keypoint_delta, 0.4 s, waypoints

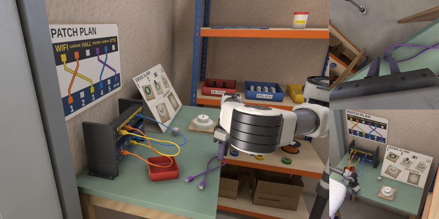R 233 491 759, -3 100 2, -64 0 -77, 24. Camera 1407, 0 37 93, 100 0 0

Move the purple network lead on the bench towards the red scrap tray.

R500505500499501500499501500
